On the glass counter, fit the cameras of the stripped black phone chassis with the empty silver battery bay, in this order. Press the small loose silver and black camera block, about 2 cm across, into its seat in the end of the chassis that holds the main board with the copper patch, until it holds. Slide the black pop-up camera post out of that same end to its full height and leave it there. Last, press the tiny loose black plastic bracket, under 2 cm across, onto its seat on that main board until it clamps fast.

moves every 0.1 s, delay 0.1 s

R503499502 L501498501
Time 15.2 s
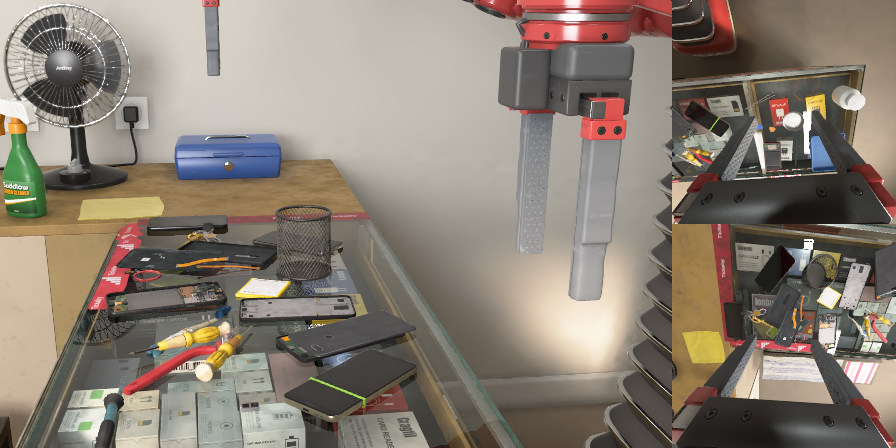C516 R454527553500600500514500401080e503463561 L538543371500600500514500401080e554477418

R500498504500501502500e499502507 L497499503500498500500
R499499507500501503500e500502517 L492501505500495501492
R495500516499503506500e501509532 L480504511499488502500
R491502525499504510500e504519540 L466507518499480504493
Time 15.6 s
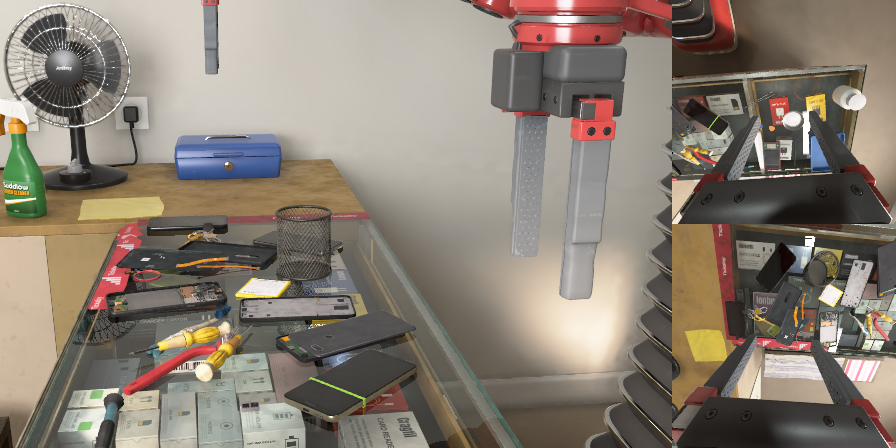C516 R453526555496600501512501401080e503463565 L534544373499600500521500402066e553477419

R488502530498505512500 L452511525498471505500
R486500529498505513500e507529535 L441515532497464507493
R489499524498505511500e507520527 L435517537495459508500
R492499518498504508500e507510522 L434518542493457509493
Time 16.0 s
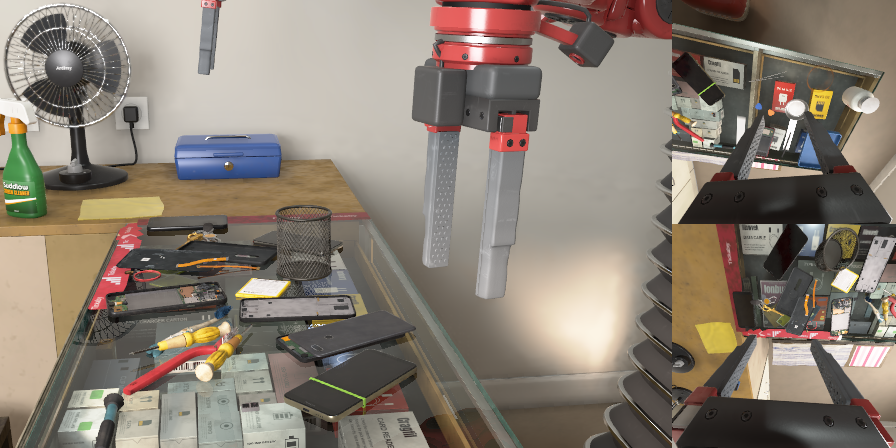C516 R449527563484599500507501400080e505472577 L518549381494600496552500415058e544481428

R495499511499502505500e505501513 L438518548492456508500
R498499506499501503500 L442518552491456508493
R500499502 L448518557490456507500
L452518560488457507493
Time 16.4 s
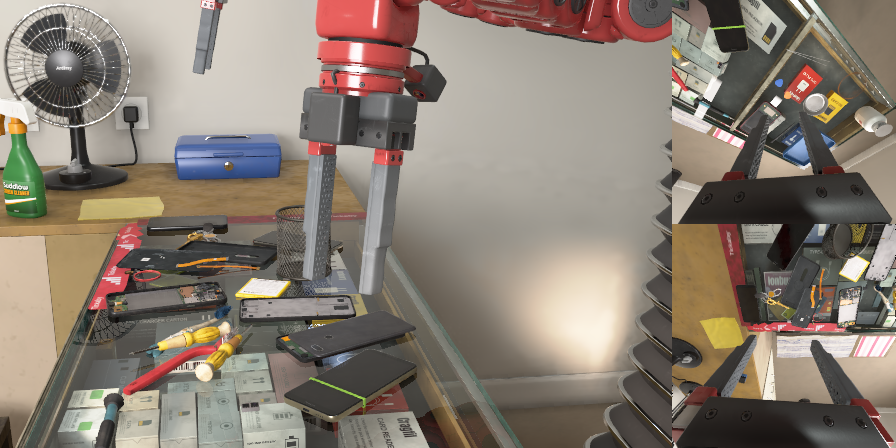C516 R447527566479598499505500400080e507473581 L499555397491598483586499449044e534489449

L458517561487459505500
L463515562487461504492
L470514557489465502500
L476513550490470501500
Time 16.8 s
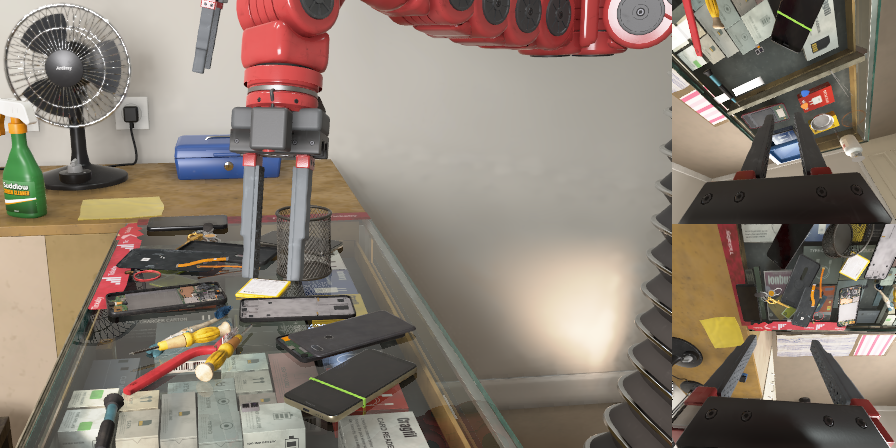C516 R447527566479598499505500400080e507473581 L484561418499594465600499495029e525499471

L483510537492477501500e477511532
L489506525495484501500e482501521
L495503515497491501500e490496513
R502499500 Le493497506
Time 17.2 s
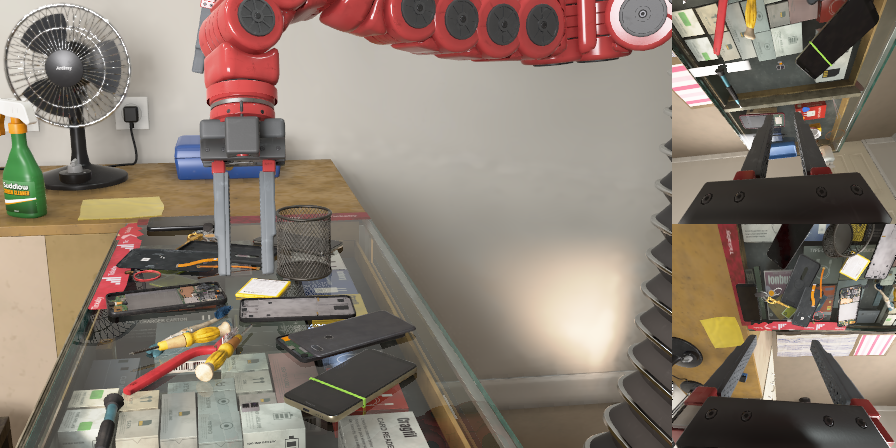C516 R447527566479598499505500400080e507473581 L480564426506591460599500513029e520502479

L500499503
hold
hold
hold
hold
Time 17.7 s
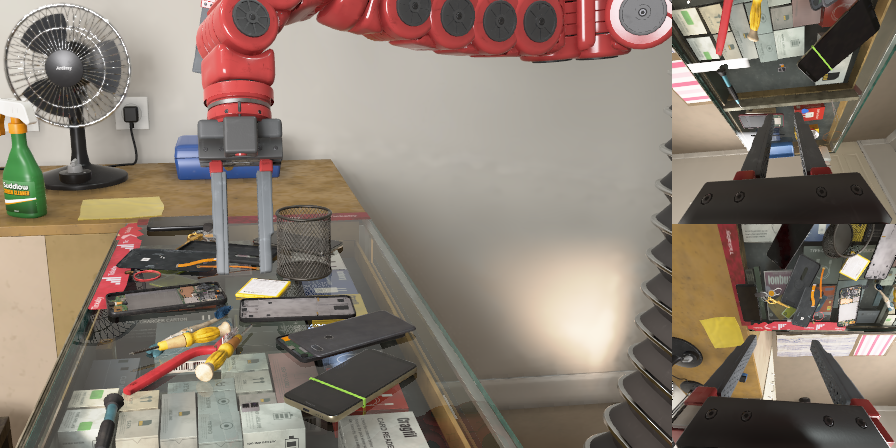C516 R447527566479598499505500400080e507473581 L480564427506591459599500514029e519502480

hold
R502498500 L502499500
L502498500
hold
L502498500500499500500
R502499500
hold
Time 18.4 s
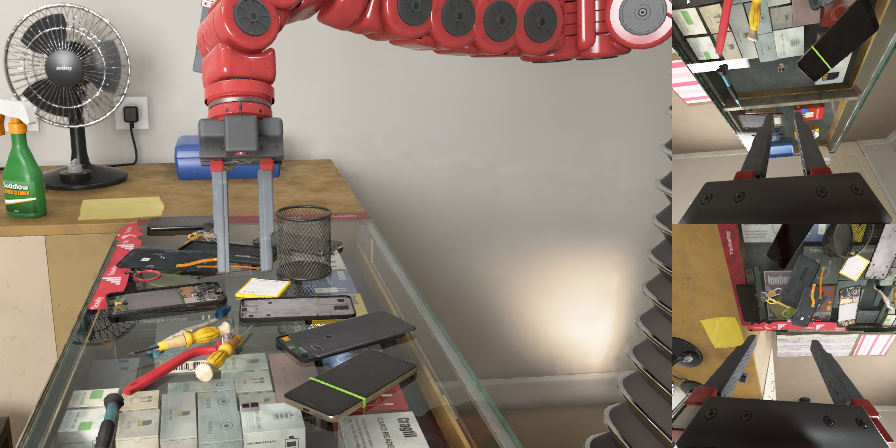C516 R447527566479598499505500400080e507473581 L480563427506591459599500514029e519501480

hold
L501500500
R501503500e498502499 L501504500e498505499
R501511500e498509499 L501511500e498512499
R501520500e498519499 L502520500e499521499
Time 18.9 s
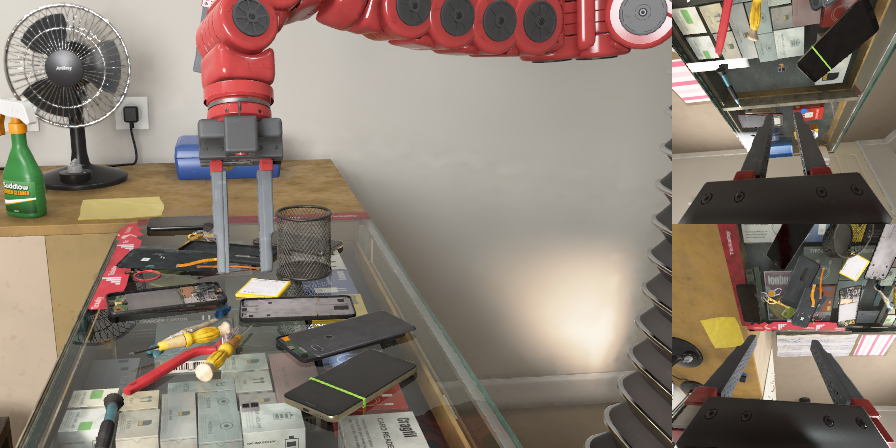C516 R448527566479598499505500400080e507475581 L480564427506591459599500514029e519503480

R501529500e498527499 L502528500e499527499
R501528500e499526499 L502528500e499526499
R502528500e499527499 L501528500e498526499
R502526500e498526498 L501527500e498527499
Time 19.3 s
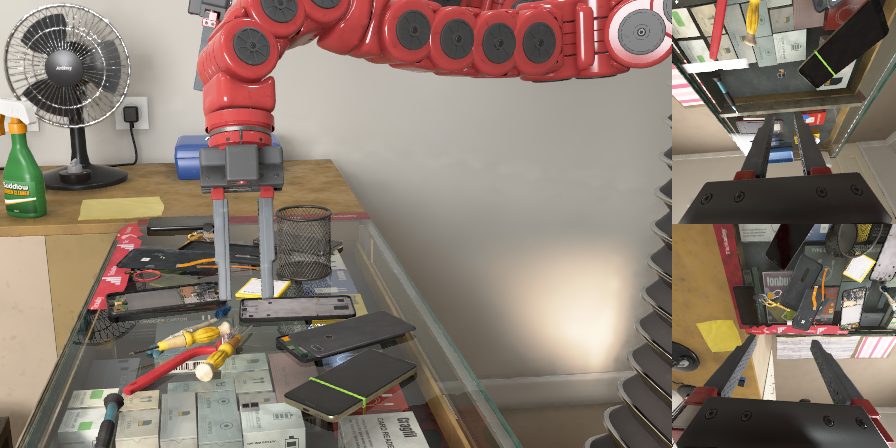C516 R447537566479598499505500400080e507483581 L480574427506591459599500515029e519511480

R502527499e498527498 L501526500e498527499
R501524499e498524498 L501524500e499524499
R501524499e498522498 L501524500e499525499
R501525500e499524499 L502526500e499527499
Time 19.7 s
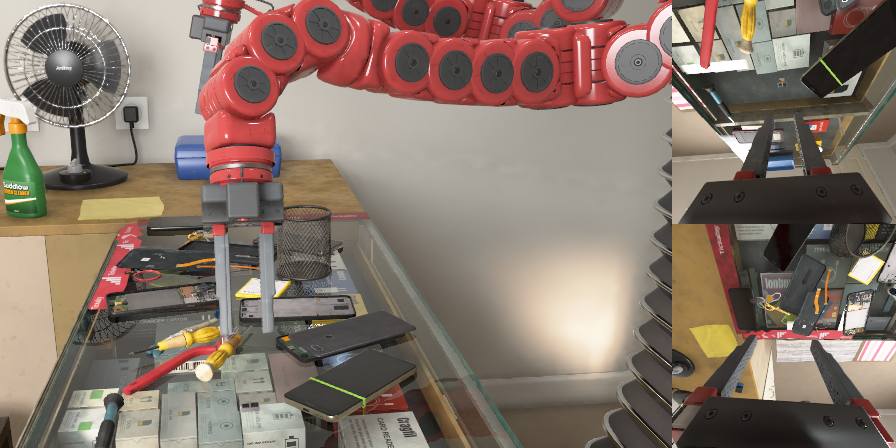C516 R448546566479598499505500400080e507492581 L480583427506591459599500514029e519520480

R502526500e498525498 L502526500e499529499
R502523500e498523498 L501523500e499527499
R502515500e498516498 L501515500e498518499
R501507500 Le498510499
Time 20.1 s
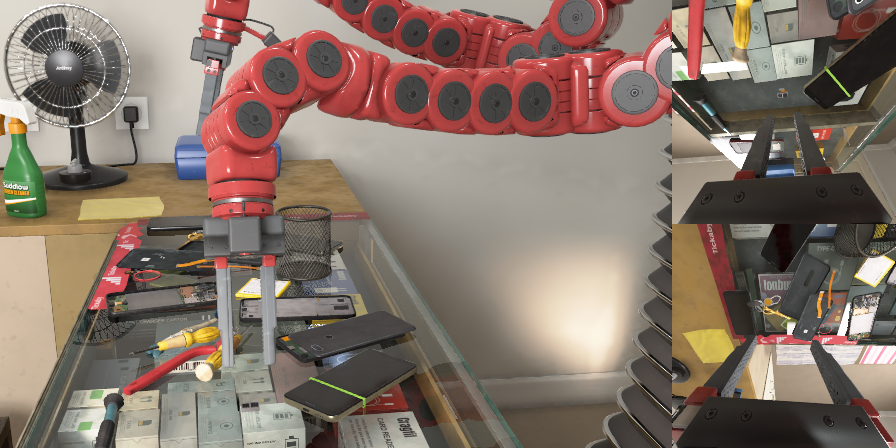C516 R448554566479598499505500400080e507500581 L480591427506591459599500514029e519529480

hold
hold
hold
hold
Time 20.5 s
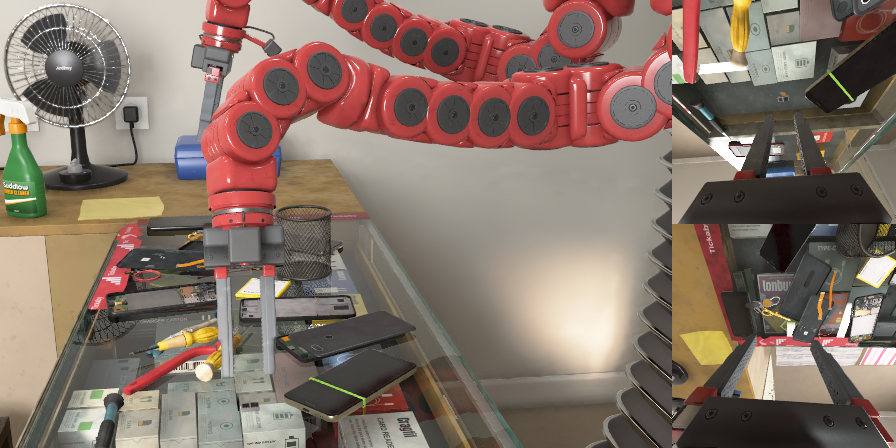C516 R448554566479598499505500400080e507501581 L480591427506591459599500514029e519529480

L501504500
L501509500501501500500
L502516500
L502520500
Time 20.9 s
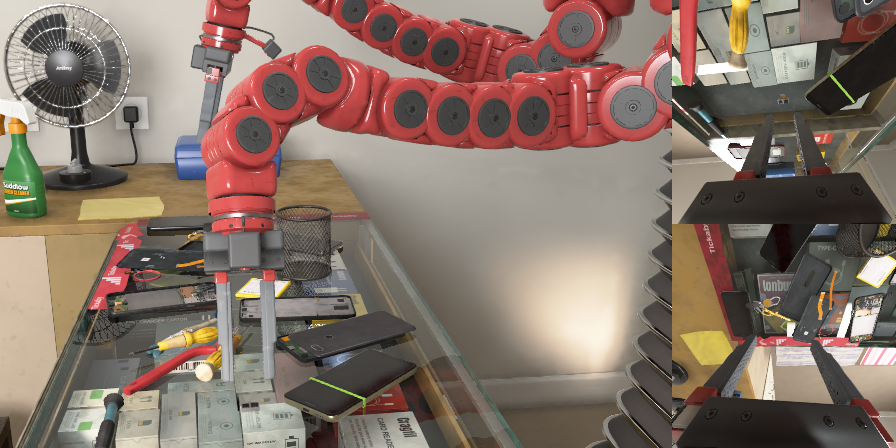C516 R448555566479598499505500400080e507501581 L480594427506591460599500514029e519530480

L502519500
L501516501
L501511501
L501509500
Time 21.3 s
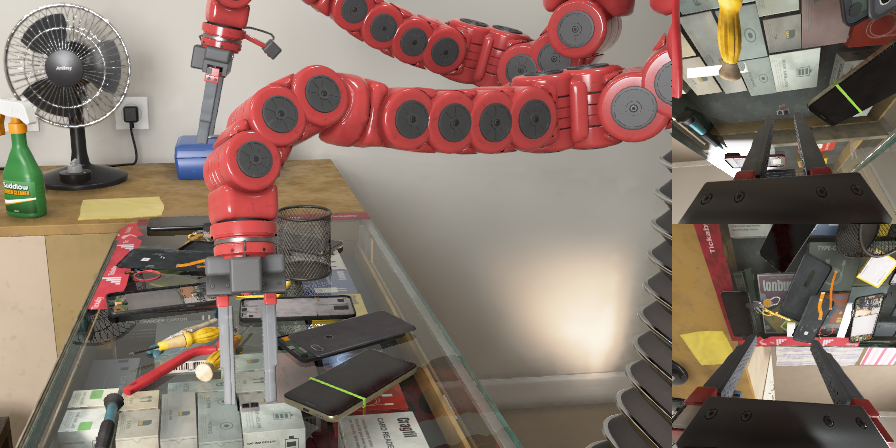C516 R448555566479598499505500400080e507501581 L480600427506592460599499514029e519533480

L501505500
hold
hold
hold
L501500500
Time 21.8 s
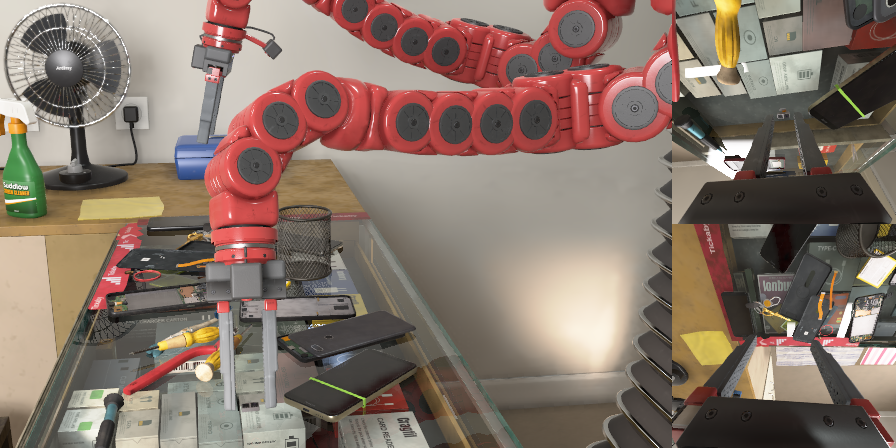C516 R448555566479598499505500400080e507501581 L480600427506591460599500514029e520534480

L501498500
L501497500
hold
hold
hold
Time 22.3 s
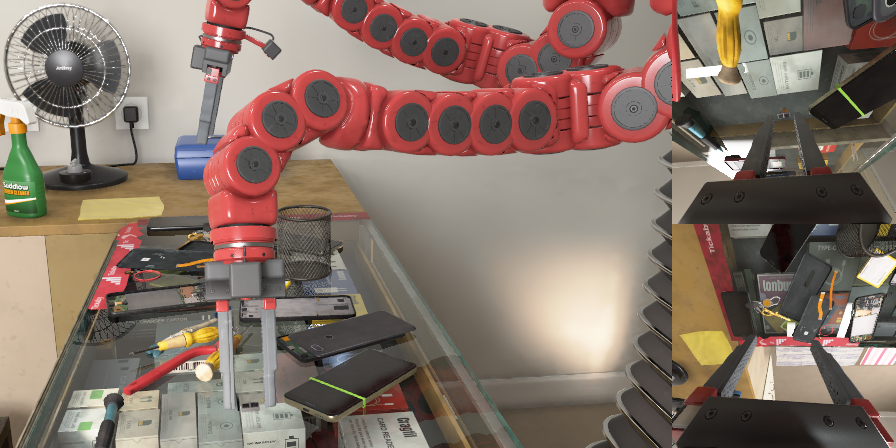C516 R448555566479598499505500400080e507501581 L480600427506592460599500514029e520534480

hold
hold
L501499500500500500493
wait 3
L502499500500500500493
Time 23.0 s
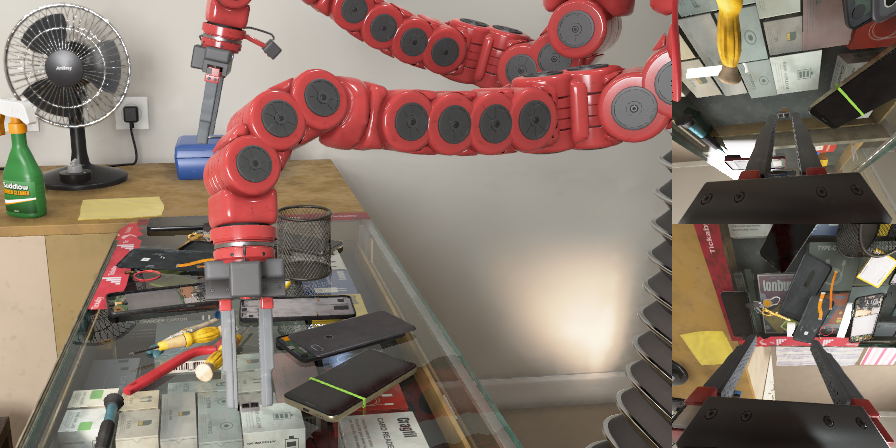C516 R448555566479598499505500400080e507501581 L480600427506592460599500514022e519534480

hold
L501499500500500500493
L501499500
L501497500
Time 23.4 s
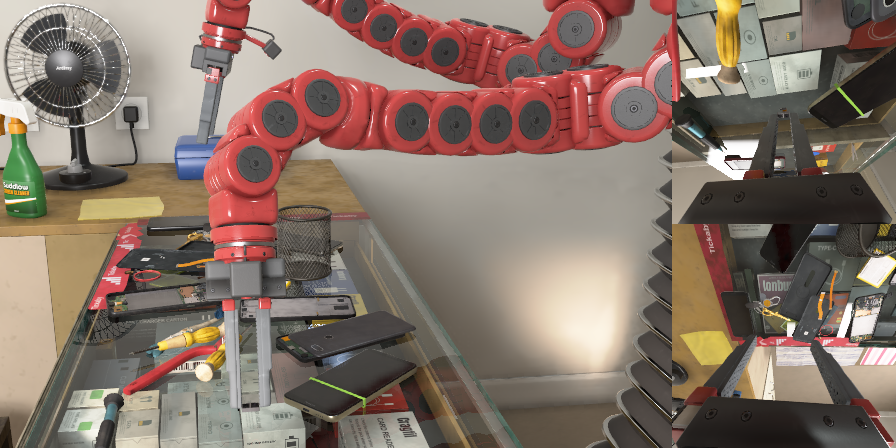C516 R448555566479598499505500400080e507501581 L480600427506591460599499513017e519534480

L502493500
L501490500
L501489500
L501491500
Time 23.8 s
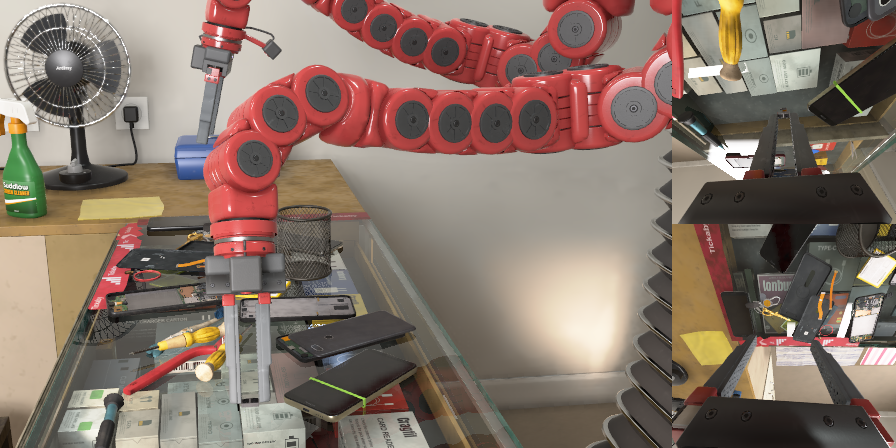C516 R448555566479598499505500400080e507501581 L480598427506591460599500513017e519533480

L502494500
hold
hold
hold
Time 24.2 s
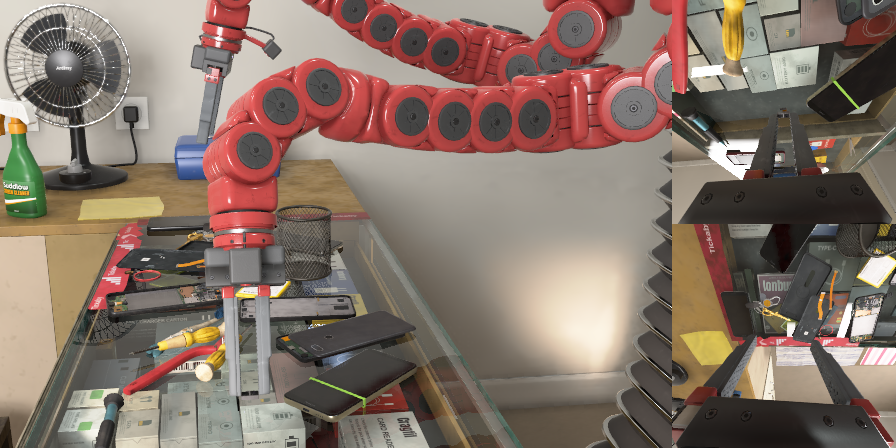C516 R448555566479598499505500400080e507501581 L480596427506591460599499514017e519532480

L501493500
L501486501500502500500
L498479508500508500500
L495477517500516500500
L491483529500528500500e517499524
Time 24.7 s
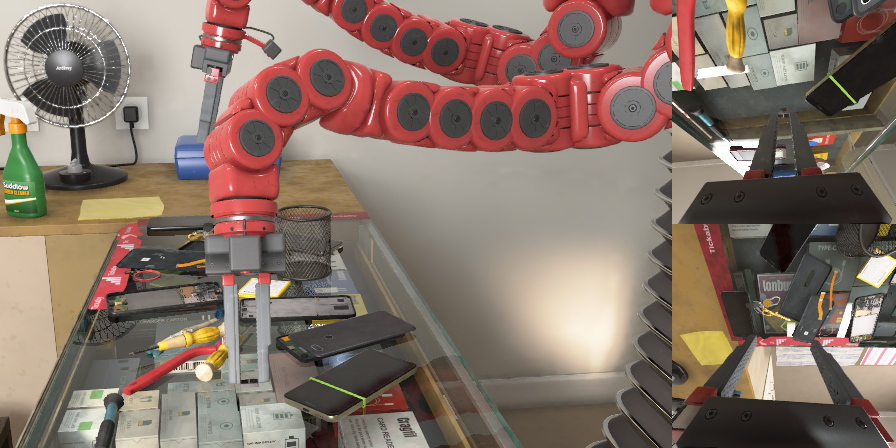C516 R448555566479598499505500400080e507501581 L479591429503592460600500506017e521531482

L490489535500536500500e524503526
L491495534500536500500e526511518
L491495527499530501500e523523500
L492496522500524500500e519529482
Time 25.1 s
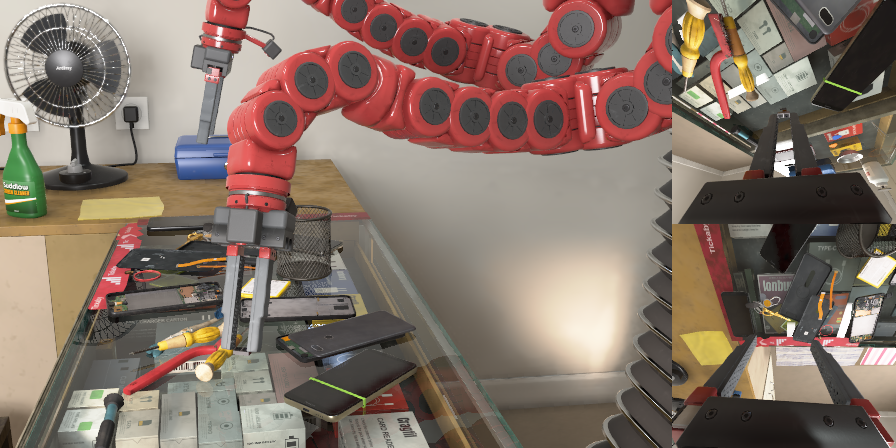C516 R448555566479598499505500400080e507501581 L476588440486591462594500467017e529533488

L493499520500522500500e515529473
L494501523501524499500e515525469
R502499500 L492502531501532499500e515524464
L490501539501540499500e512523463
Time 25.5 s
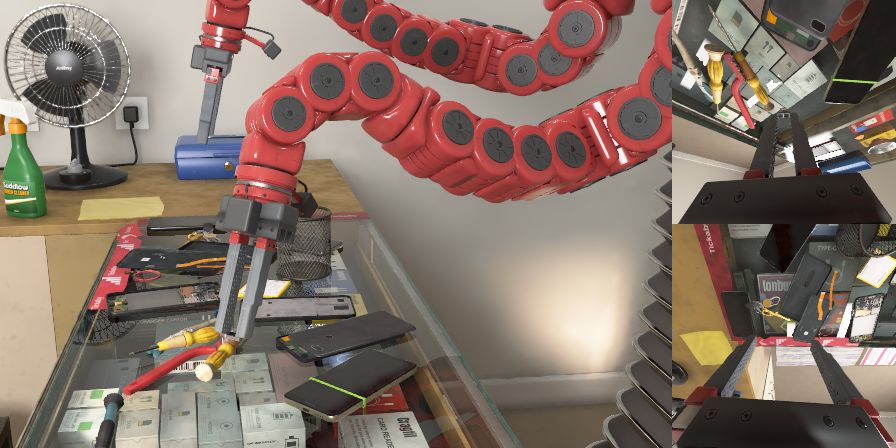C516 R448555566479598499505500400080e507501581 L472588448476591466580500440017e534542479

L489502545501546499500
L488501546502548500500
R501499500 L487500547502548500500
L486499546502548500500
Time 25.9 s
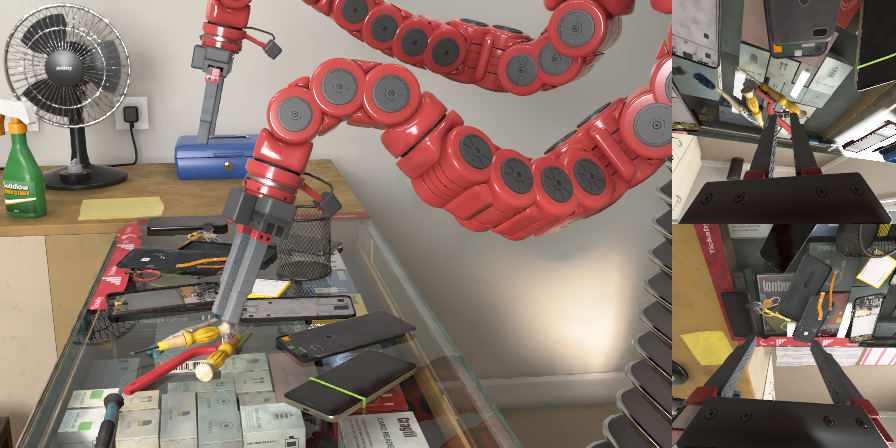C516 R448555566479598499505500400080e507501581 L469588462464591481545499411017e537547470

L486499547501548500500e495499500
L485498545501548500500
L485497547501548500500
L485496546500548501500e480493515
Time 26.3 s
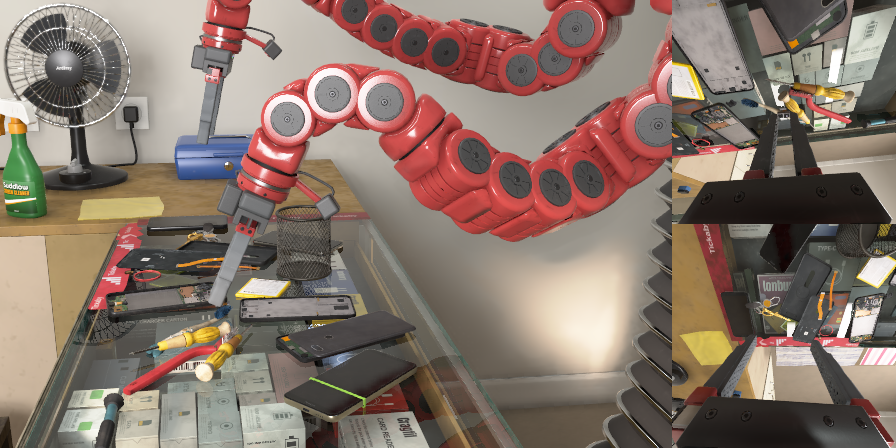C516 R448555566479598499505500400080e507501581 L464588476461592503493500400017e535547471

L485497547500549501500e476491519
L486499546500549501500e472487523
L486498546500548501500
L486498545500547501500
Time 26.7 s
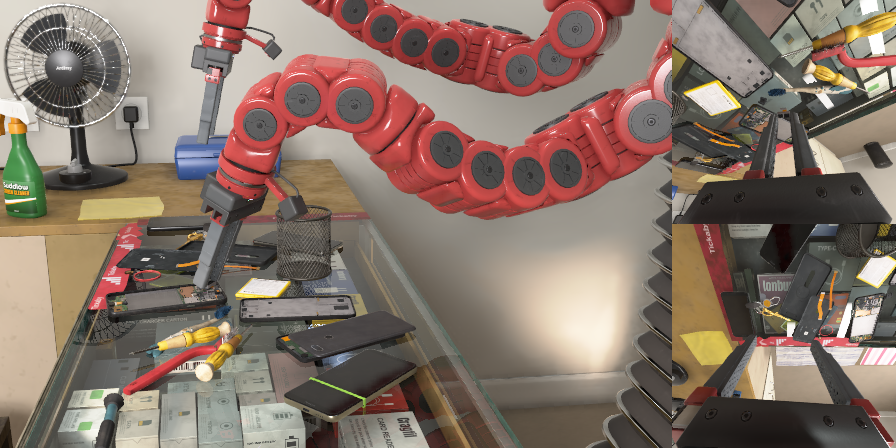C516 R448555566479598499505500400080e507501581 L458588491467592523442500418017e527543477

L487498542500544501500
L489498539500541501500
L491503533500535501500
L493509527500528501500
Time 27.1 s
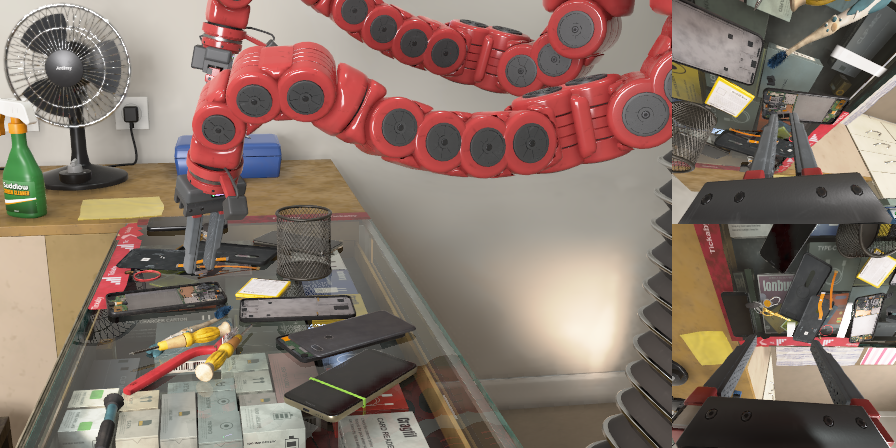C516 R448555566479598499505500400080e507501581 L454588505482591537412501453017e515533484

L496514517499518501500
L499515507
L501512501
L501506498
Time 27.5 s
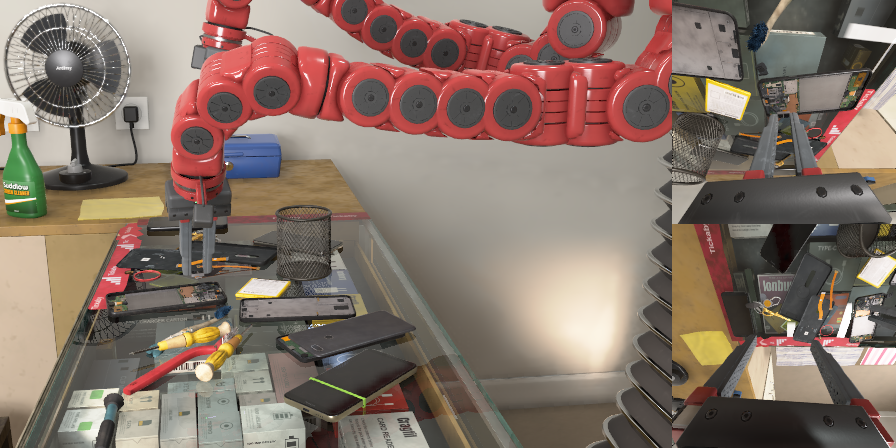C516 R448555566479598499505500400080e507501581 L452593509488592538405501468017e511526486

hold
hold
hold
hold
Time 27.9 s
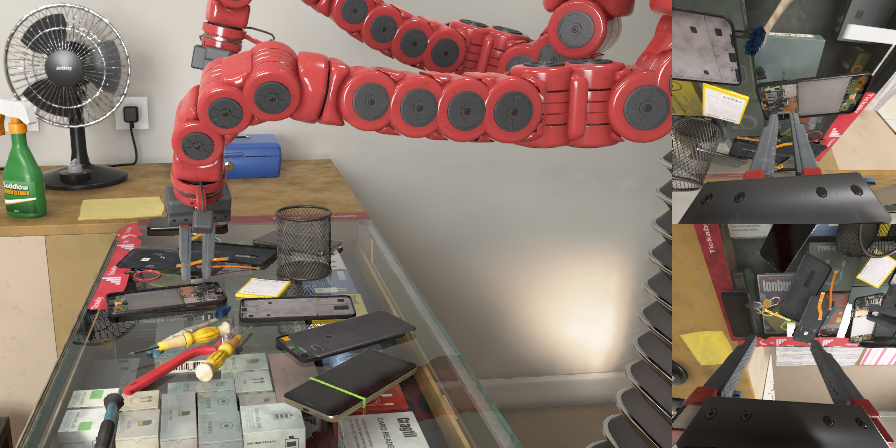C516 R448555566479598499505500400080e507501581 L452594509487592538405500468017e511528486

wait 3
L503498501
hold
hold
L502499500
hold
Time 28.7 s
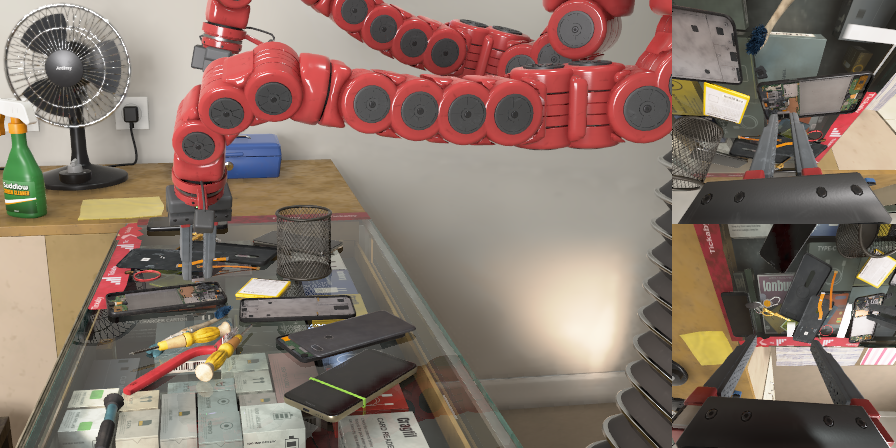C516 R448555566479598499505500400080e507501581 L452594509487592538405500468017e511528486

hold
L502502499e500499501
L504506499500498501500e502507501
L504510499
L504511500
L504511499
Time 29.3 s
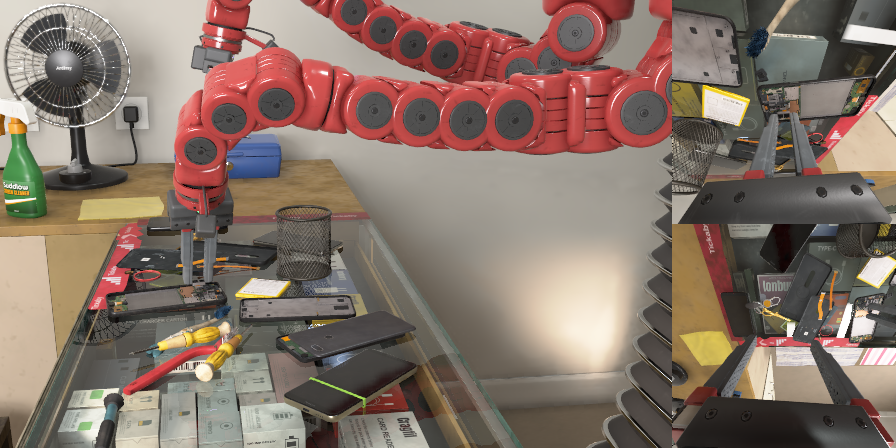C516 R448554566479598499505500400080e507501581 L453596509486592538406500466017e513532486

L503509500
L502508500
L501506500501500500500
L502506500
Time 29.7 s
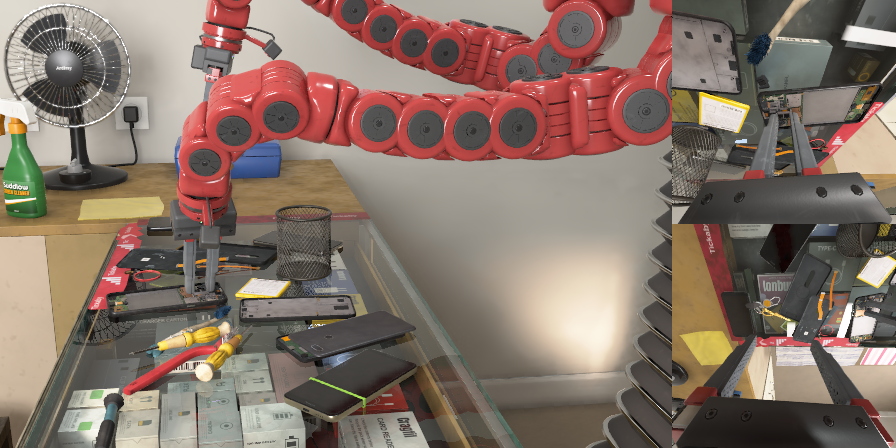C516 R448555566479598499505500400080e507501581 L453599509486591538406499466017e513535486

hold
L502503500
L502500501
L502498501
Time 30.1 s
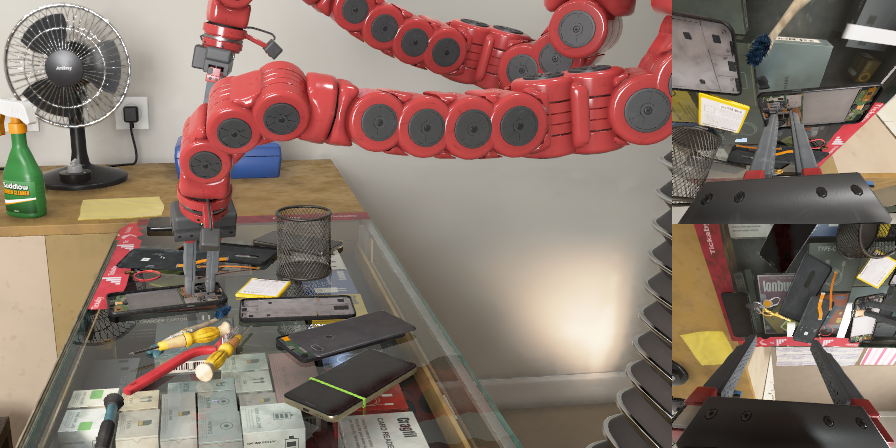C516 R448555566479598499505500400080e507501581 L453599509486591539406500466017e513534486

L502495501
L501494501
hold
hold
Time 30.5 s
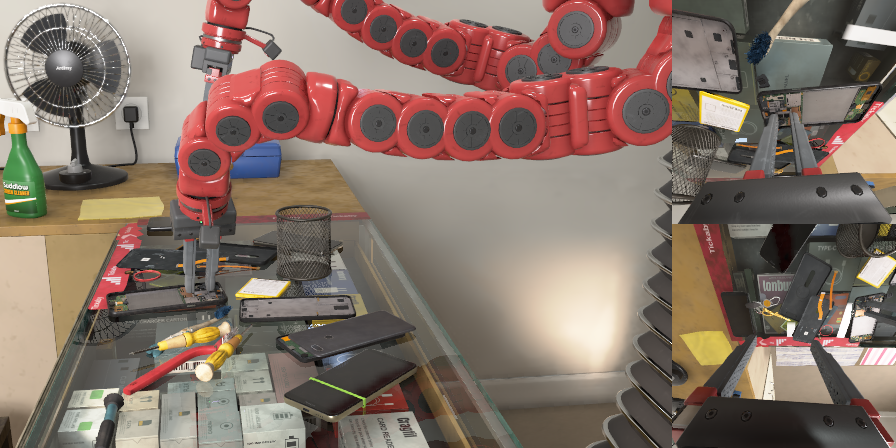C516 R448555566479598499505500400080e507501581 L453598509486591538406500466017e513534486

hold
hold
hold
L502494499
L502490499
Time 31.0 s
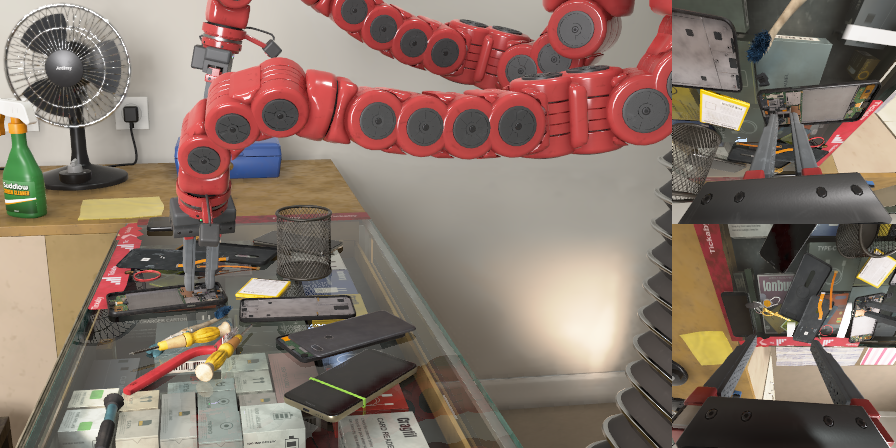C516 R448555566479598499505500400080e507501581 L453598509486591538406500466017e513534486

L502487500
L502487500
hold
L501494500
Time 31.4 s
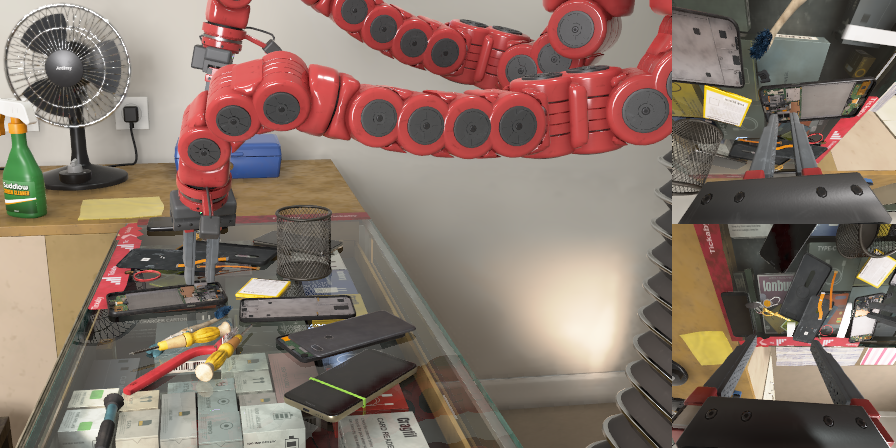C516 R448555566479598499505500400080e507501581 L453594509486591538406500466017e513532486

hold
hold
hold
hold
hold
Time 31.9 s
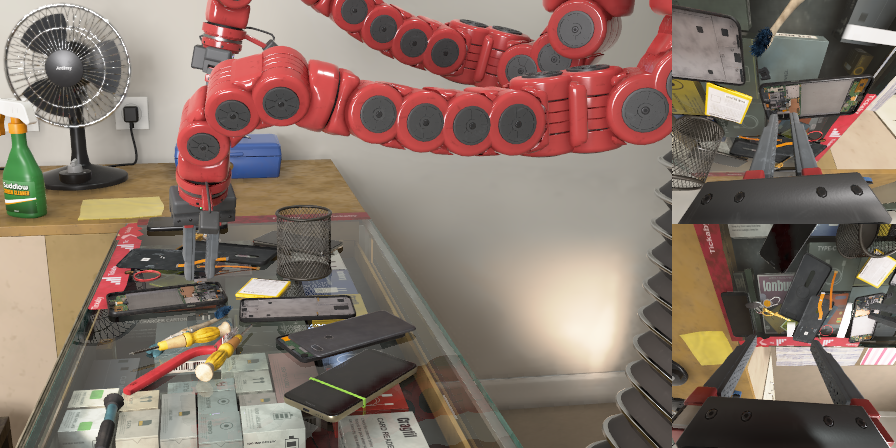C516 R448555566479598499505500400080e507501581 L453594509486591538406500466017e513532486

L501504500
L501509500
L501512500
L501512500
L501511500
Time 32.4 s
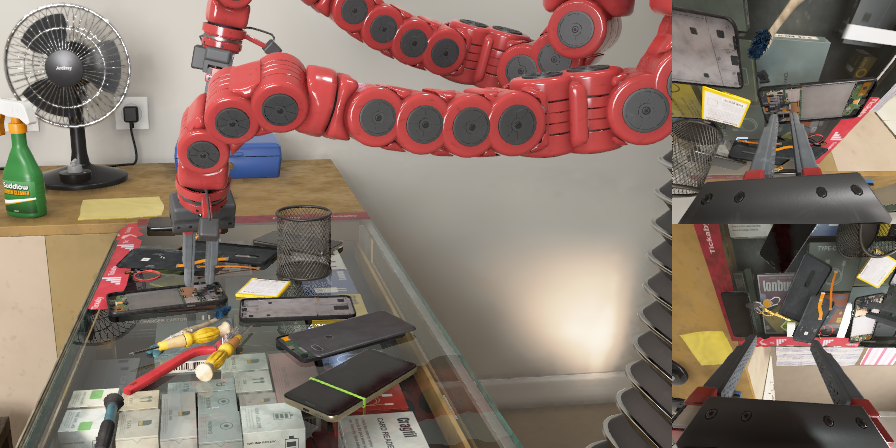C516 R448555566479598499505500400080e507501581 L453597509486591539406500466017e513533486

L501509500499500500500
L501508499
L502508499
hold
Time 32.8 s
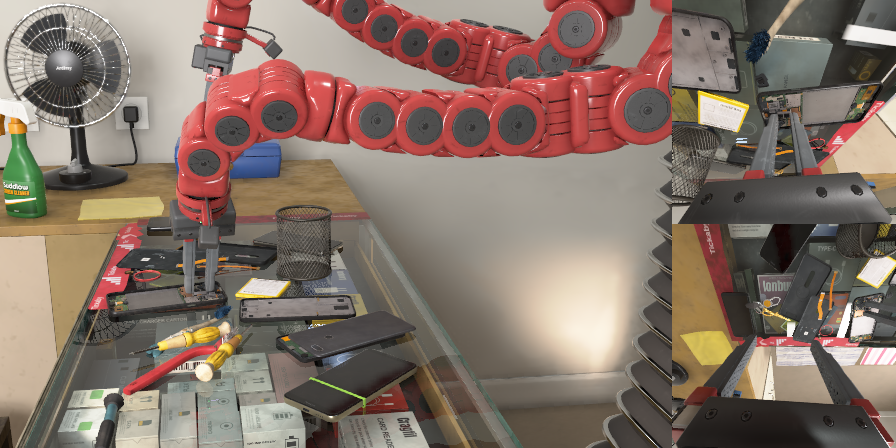C516 R448554566479598499505500400080e507501581 L453599509486591538406499467017e512534486

hold
hold
L501504499
L501500499
L501497499
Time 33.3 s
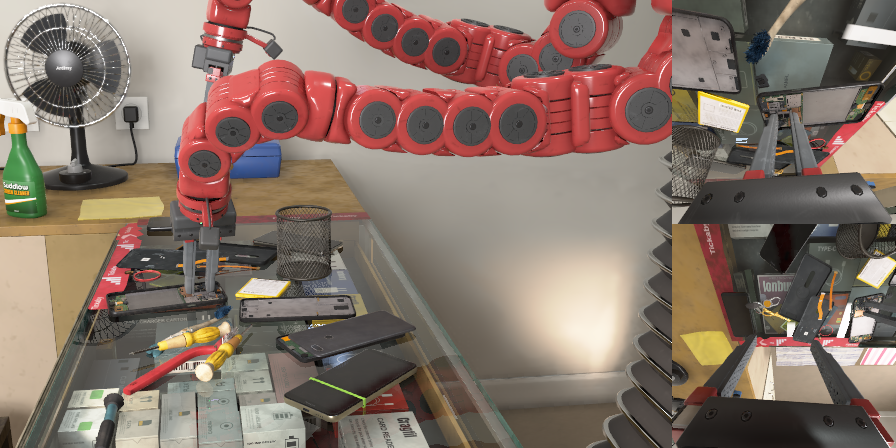C516 R448555566479598499505500400080e507501581 L453599509486591538406500467017e512533486

L501494499
hold
L502494500
hold
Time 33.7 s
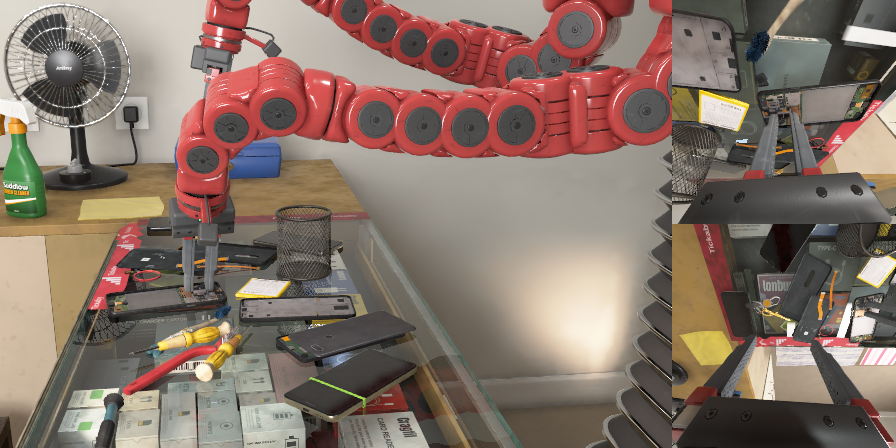C516 R448555566479598499505500400080e507501581 L453598509486592538406500467017e512533486

hold
hold
L501501500501499500500
L501503500501499499510
L501503500501499499506
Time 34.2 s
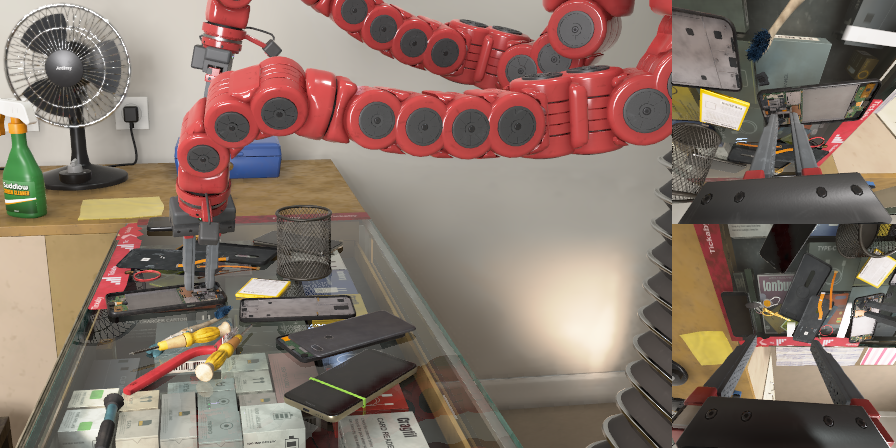C516 R448555566479598499505500400080e507501581 L453598509486591538406500466017e512533486

hold
hold
L502499501
L502497501
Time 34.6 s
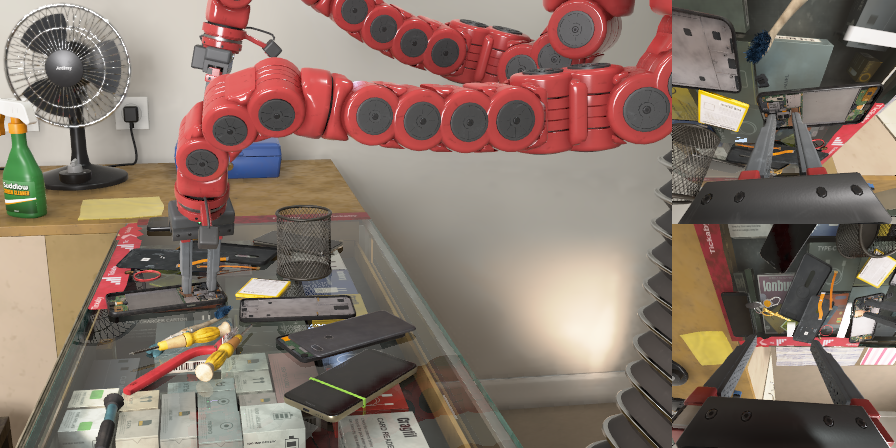C516 R448555566479598499505500400080e507501581 L453599509487591538406501466023e512532486

L502496502
L501494502
L501494502
L501495501
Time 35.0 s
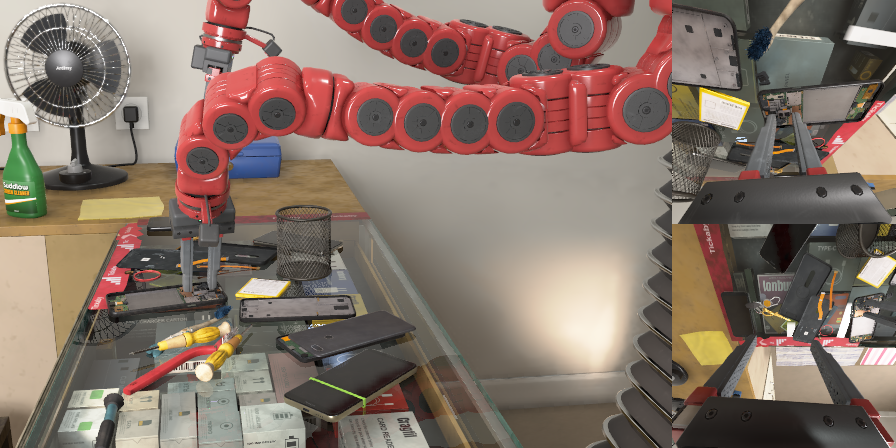C516 R448555566479598499505500400080e507501581 L453598510487591538406501466023e512532487

hold
hold
L502498499500500501477
hold
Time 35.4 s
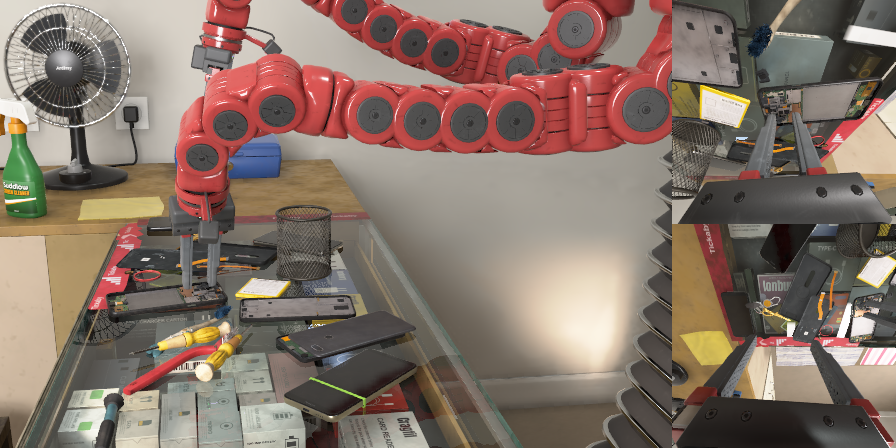C516 R448555566479598499505500400080e507501581 L453597510486591538406500466015e512532487

hold
hold
hold
hold
L502500500
